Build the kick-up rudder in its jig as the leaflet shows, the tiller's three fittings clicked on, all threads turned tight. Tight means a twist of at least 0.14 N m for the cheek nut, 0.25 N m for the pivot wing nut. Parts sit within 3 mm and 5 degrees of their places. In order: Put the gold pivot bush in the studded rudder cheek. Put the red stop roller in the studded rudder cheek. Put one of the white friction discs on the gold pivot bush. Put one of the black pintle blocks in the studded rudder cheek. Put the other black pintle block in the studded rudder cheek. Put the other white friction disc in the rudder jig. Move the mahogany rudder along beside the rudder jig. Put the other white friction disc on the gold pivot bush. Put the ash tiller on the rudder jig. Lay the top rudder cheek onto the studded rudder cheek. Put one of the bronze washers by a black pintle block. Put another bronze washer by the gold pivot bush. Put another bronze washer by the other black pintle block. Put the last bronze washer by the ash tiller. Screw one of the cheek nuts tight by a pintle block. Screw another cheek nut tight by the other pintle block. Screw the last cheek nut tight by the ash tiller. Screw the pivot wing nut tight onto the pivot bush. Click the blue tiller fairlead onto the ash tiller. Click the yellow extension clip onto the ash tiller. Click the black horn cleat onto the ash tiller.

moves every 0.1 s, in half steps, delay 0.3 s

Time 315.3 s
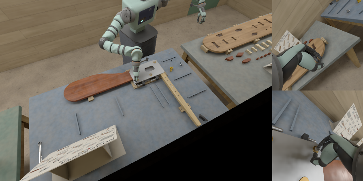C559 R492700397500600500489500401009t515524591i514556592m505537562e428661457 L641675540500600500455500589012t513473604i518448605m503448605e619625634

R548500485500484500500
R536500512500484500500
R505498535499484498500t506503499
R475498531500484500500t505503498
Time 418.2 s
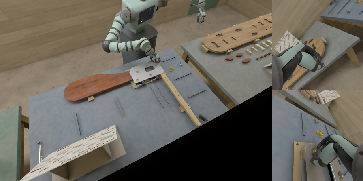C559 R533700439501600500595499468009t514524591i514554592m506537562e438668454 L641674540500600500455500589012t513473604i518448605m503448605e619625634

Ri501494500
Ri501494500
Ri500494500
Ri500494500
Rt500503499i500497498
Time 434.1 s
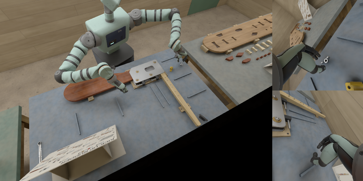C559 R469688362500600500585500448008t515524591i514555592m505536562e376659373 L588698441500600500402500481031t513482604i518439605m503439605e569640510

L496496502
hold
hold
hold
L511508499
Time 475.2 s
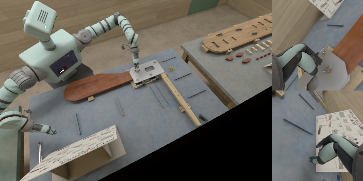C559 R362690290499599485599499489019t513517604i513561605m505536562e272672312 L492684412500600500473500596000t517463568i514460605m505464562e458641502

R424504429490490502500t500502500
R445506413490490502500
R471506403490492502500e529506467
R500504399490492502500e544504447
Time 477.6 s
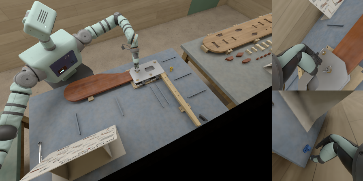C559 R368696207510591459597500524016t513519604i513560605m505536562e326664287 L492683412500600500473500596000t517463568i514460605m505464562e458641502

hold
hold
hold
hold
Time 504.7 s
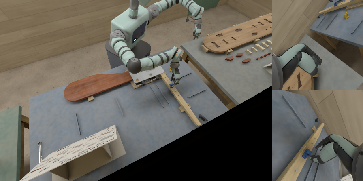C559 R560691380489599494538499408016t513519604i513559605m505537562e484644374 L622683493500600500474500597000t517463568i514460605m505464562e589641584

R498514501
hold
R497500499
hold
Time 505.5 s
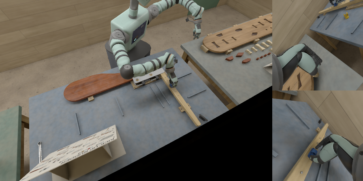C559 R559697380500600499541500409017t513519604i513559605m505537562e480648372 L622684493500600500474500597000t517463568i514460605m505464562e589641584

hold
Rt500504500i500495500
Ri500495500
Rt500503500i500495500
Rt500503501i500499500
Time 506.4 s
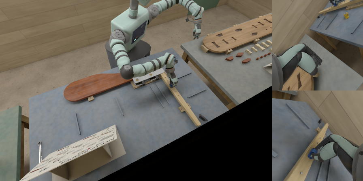C559 R560697380500600499541500409005t513527605i513553606m505537562e480649372 L622684493500600500474500597000t517463568i514460605m505464562e589641584

R498506501t500509497i501489497m500500498
R496512500t500507498i501491497m500500497
R496516502
R496518502503500501500
R496520500
hold
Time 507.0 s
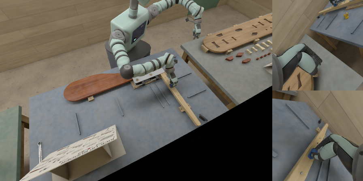C559 R560697380501600498541498409004t513528604i513552606m505537560e480649372 L622683493500600500474500597000t517463568i514460605m505464562e589641583

hold
R496522500
hold
hold
R496512502
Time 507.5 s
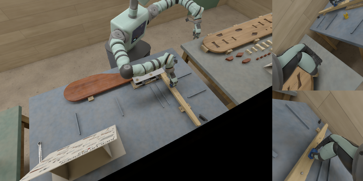C559 R560697380501600498541498409004t513529604i513553606m505537559e480649372 L622684494500600500474500597000t517463568i514460605m505464562e589641583

R496504502
R497500499
R496494502
R496492502
R497492499t501507498i501495499
Rt501508497i501495498m500500499
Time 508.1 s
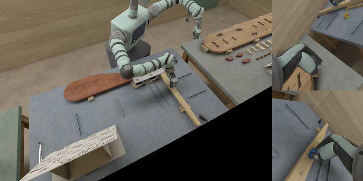C559 R560697380500600500541500409001t513529604i514547604m505537559e480649372 L622684493500600500474500597000t517463568i514460605m505464562e589641583

Rt501510497i501494498
Rt500512496i501493497
Ri501492497m500500499
Rt501513495
Rt501514495i502490496m500500499
Rt500511496i501493497
R497496499t500503499i500498499
R497498499t500499500i500501500m500500501
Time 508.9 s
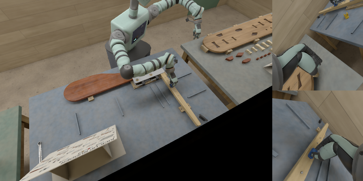C559 R559697380500600500541500409000t513529604i514545604m505537557e480649372 L622683493500600500474500597000t517463568i514460605m505464562e589641584

Rt500498500i500502500
Rt500498500i500502500
Rt500498500i500503500
R498496501t499494500i499506501
R498488501i499507501m500500502
R498480501i499507501
R498472501
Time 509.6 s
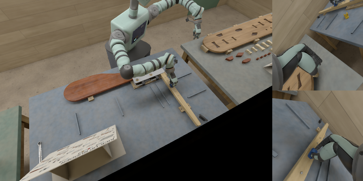C559 R560697380500600500541500409006t513524604i514550604m505537558e480649372 L622684493500600500474500597000t517463568i514460605m505464562e589641584

R498466501i500503500m500500502
R496460502i500502500
R496456502
R497472499m500500501
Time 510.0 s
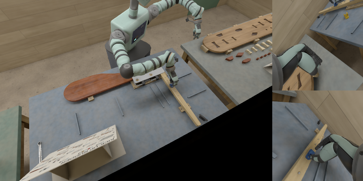C559 R560692380500600500541500409012t513522604i513556605m505537561e480646372 L622684493500600500474500597000t517463568i514460605m505464562e589641584

R497488499
hold
hold
hold
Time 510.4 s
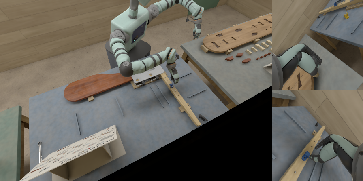C559 R559686380500600500541500409013t513521604i513557605m505537562e480642372 L622684493500600500474500597000t517463568i514460605m505464562e589641584

Rt500499501i500502501m500500501
Rt500493502i500510502m499499509
Rt500482502i501518502m498511529
Rt500474499i502526499m498537540
Rt500475497i503521498m499550533
Ri504515497m500538516
Rm500521502
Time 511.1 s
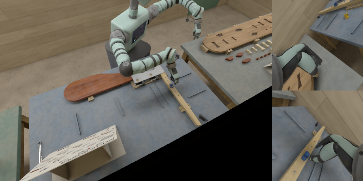C559 R559686380500600500541500409031t512511607i513570607m504539581e480642372 L622684493500600500474500597000t517463568i514460605m505464562e589641584

Rm500511499
Rm500507499
hold
R498496501t500505501i500499500m500498500
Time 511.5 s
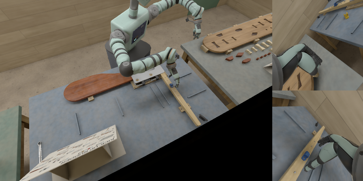C559 R559686380500600500541500409081t512490604i517587605m503584606e480642372 L622684493500600500474500597000t517463568i514460605m505464562e589641584

R500496520500492500500t500511501i500493500m500492500
R504498547500480500500t500515501i500489500m500487500
R507498569500468500500t500513500m500488500
R510498584500460500500t500511500i500490499m500488500
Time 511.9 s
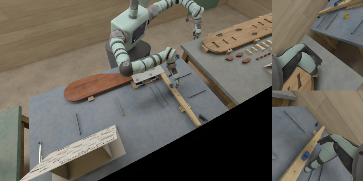C559 R560686381500600500542500409081t512492604i518586605m503588605e480642373 L622684493500600500474500597000t517463568i514460605m505464562e589641584

R511498592502458499500t500505500i500488500m500488500
R510498594502458499500t500507500i500494500m500493500
R509498593500456500500i500495500m500495500e532524512
R509500593502456499500t500503500m500499500
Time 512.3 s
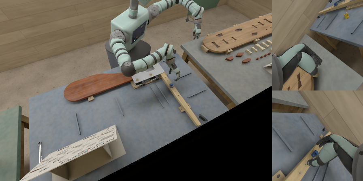C559 R562686399500600500567500426050t512509605i517571605m503571605e484644374 L622684493500600500474500597000t517463568i514460605m505464562e589641584

R509510588502458499500t501511498i500492499m500496499
R509520582502460499500t500501500i500498500m500498500
R506530557502468499500t501510499i500494500m500496500
R502536528502478499500t500496501i500503501m500500501
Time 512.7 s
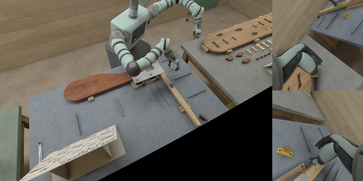C559 R564687417500600499585500448041t512513605i517566605m503567605e492649377 L622684493500600500474500597000t517463568i514460605m505464562e589641584

R498526510502488499500
R496508502m500501500
Ri500501500
R498498501500500500500
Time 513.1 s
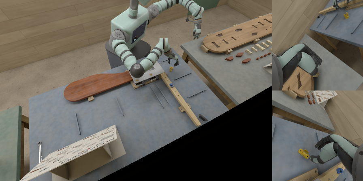C559 R566694428500600500595500467033t513518604i517563605m504564605e494656379 L622684493500600500474500597000t517463568i514460605m505464562e589641583

hold
hold
hold
R503508503
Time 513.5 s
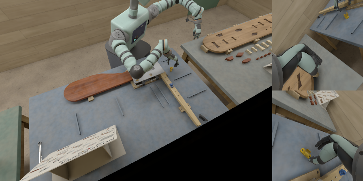C559 R566695428500600500595500468038t513514605i517565606m504565605e494656379 L622684493500600500474500597000t517463568i514460605m505464562e589641584

R511522506
R511528504500498500500
R505526502
R500522500
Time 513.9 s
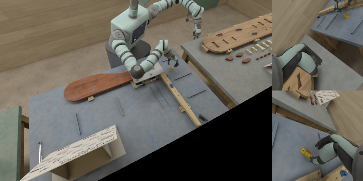C559 R567698429500600500595500468038t513514605i517565606m503565605e496658380 L622684493500600500474500597000t517463568i514460605m505464562e589641584

R497518499
R498514501
R496512502
R496506500
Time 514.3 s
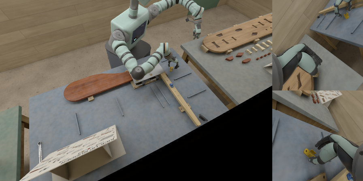C559 R568703429500600500595500469038t513514605i517565606m503565605e496662380 L622684493500600500474500597000t517463568i514460605m505464562e589641584

hold
hold
Rt500504500i500497500m500497500
Rt500506500i500494500m500495500
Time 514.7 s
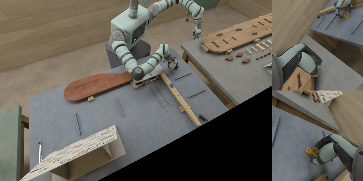C559 R568705429500600500595500469038t513514605i517565606m503565605e495664381 L622684493500600500474500597000t517463568i514460605m505464562e589641584

Rt500506500
Rt500505500i500494500m500495500
Rt500505500i500494500m500495500
Rt500505500i500494500m500495500
Rt500505500i500494500m500495500
Rt500503500m500495500
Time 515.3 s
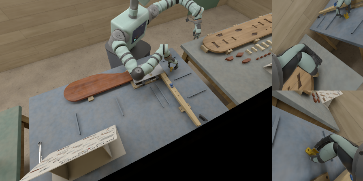C559 R568705429500600500595500469026t513520605i517558606m504559605e495664381 L622684493500600500474500597000t517463568i514460605m505464562e589641584

Rt500500499i500499499m500497500
Rt501512497i500492498m500498499
Rt502523492i500486495m500495497
Rt503530488i499482493m500493496
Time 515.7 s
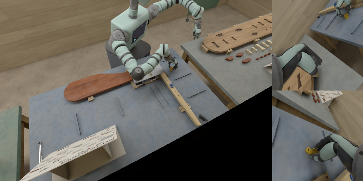C559 R568705429500600500595500469019t513522605i517554606m504554606e495664381 L622684493500600500474500597000t517463568i514460605m505464562e589641584

Rt503528489
R498490501i499481492m500492497
R497482499
R497478499
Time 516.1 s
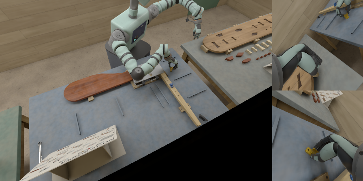C559 R568705429500600500595500469016t513525604i517553606m503554605e495664381 L622684493500600500474500597000t517463568i514460605m505464562e589641584

R497472499
R498458501
R498446496500498500500
R498434481500490500500
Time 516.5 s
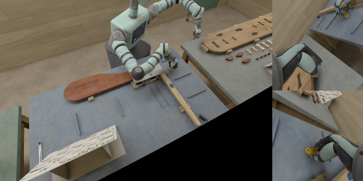C559 R568701429500600500595500469016t512525605i520552605m503554605e496661380 L622684493500600500474500597000t517463568i514460605m505464562e589641584

R498430461500480500500
R499446435500474500500
R500466412500472500500t505527489
R499482402500472500500
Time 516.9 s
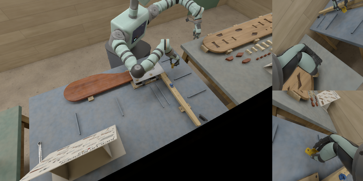C559 R569690426500600500597500475016t512524605i520552605m503554605e493653377 L622684493500600500474500597000t517463568i514460605m505464562e589641584

R498494400500472500500e451524485
R498498400499472498500
R499498402499472498500
R501498401498472501500t506527488m501491496
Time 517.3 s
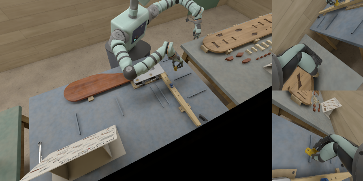C559 R569683407500600500600500496016t512524605i520552605m503554605e480655373 L622684493500600500474500597000t517463568i514460605m505464562e589641584

R499498402498472501500
R500502403499472498500
R500508408499472498500
R498520424497476499500
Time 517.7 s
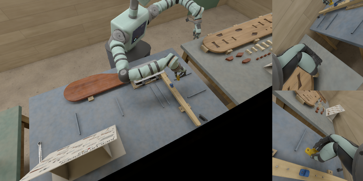C559 R570684382499600501598500520016t513525604i520552605m504554605e477657372 L622683493500600500474500597000t517463568i514460605m505464562e589641584

R499530445497480499500
R497532470498486501500
R498528490
R498514501497498499500
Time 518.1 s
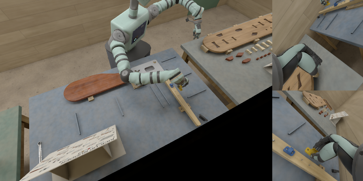C559 R570688365500600501592499538016t514525604i520552605m504554605e481660374 L622684493500600500474500597000t517463568i514460605m505464562e589641584

R498502501
hold
hold
hold
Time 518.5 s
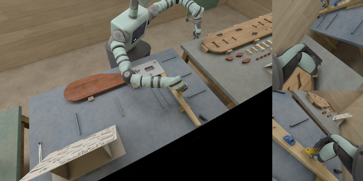C559 R570693363500600500591500541016t514525604i520552605m504554605e482662374 L622684493500600500474500597000t517463568i514460605m505464562e589641584

R491498504500504500500t505527489i496481492
R484498507500508500500
R483498506500508500500
R485498505500506500500t502527489i501482493m500494498
R491502504500504500500
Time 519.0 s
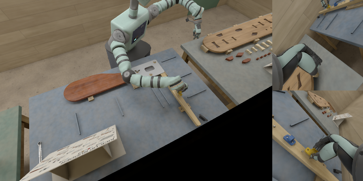C559 R569693363500600500592500539016t515525604i517552605m504553604e480662373 L622684493500600500474500597000t517463568i514460605m505464562e589641584

R496506502
R498506501t498527489i500480492
R498506501
R498506501
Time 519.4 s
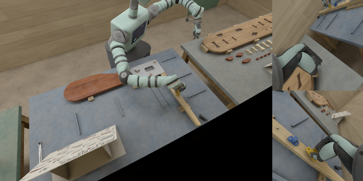C559 R567694364500600500594500535015t518525604i517553606m504551604e477663373 L622683493500600500474500597000t517463568i514460605m505464562e589641584

R497508499
R497512499t498526489i503481492
R499514498
hold
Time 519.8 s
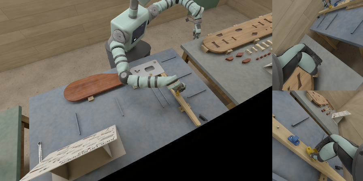C559 R567694364500600500594500535015t516525604i514553605m504552604e477664373 L622683493500600500474500597000t517463568i514460605m505464562e589641584

hold
hold
R497508499
R496500500
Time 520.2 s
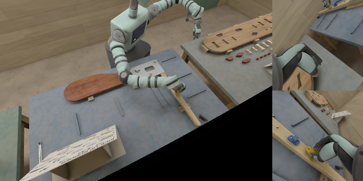C559 R567695364501600500594500535016t515525604i519553605m504553605e477664373 L622684493500600500474500597000t517463568i514460605m505464562e589641583

R495496498
R495498498
R497498497m500491496
R501498497
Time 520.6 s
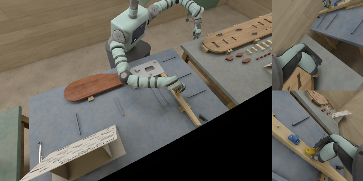C559 R567695364500600500594500535016t512525604i520552605m504554605e477664373 L622684493500600500474500597000t517463568i514460605m505464562e589641583

R504498500
R504498505
R502498505t504527489i497481492
R499498507
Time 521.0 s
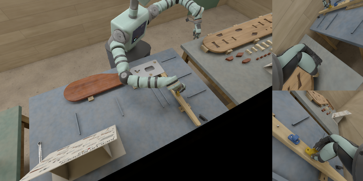C559 R567695364500600500594500535016t512525604i520552605m504554605e478664373 L622683493500600500474500597000t517463568i514460605m505464562e589641584

R495498504
R493498503
R492498501
R495498498
